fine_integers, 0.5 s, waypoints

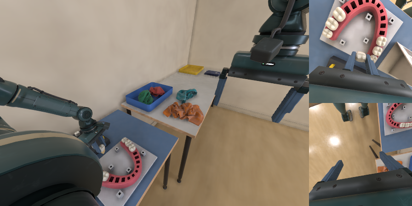R 417 6 493, 0 0 -100, 0 100 0, 110. L 252 493 151, 5 -17 -98, -95 -31 1, 29. Base. Camera 103 52 645, 70 49 -52, 58 -82 0
41677,585,49325,6,31415,-4,11000,25239,49278,15057,24495,-17727,2163,2892,0,0,0

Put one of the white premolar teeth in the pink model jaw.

41664,580,49331,5,31417,6,11000,20231,38677,14053,25623,-16254,2210,2494,10,-7,0
